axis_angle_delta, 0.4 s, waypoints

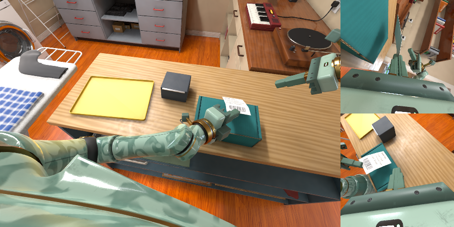R 575 -170 1050, 15 65 -75, 97 -22 0, 0. L 445 -63 997, 81 -57 -17, 22 3 97, 0. Base. Head 22 56. Camera 125 27 1383, 52 21 -83, 38 -93 0

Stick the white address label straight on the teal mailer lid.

right position: -1.6 4.5 -3.3
left position: -0.9 0.5 -2.7; rotation: -0.18 0.97 0.16 3.0; gripper: 0.0
base: 0.0 0.0 0.0
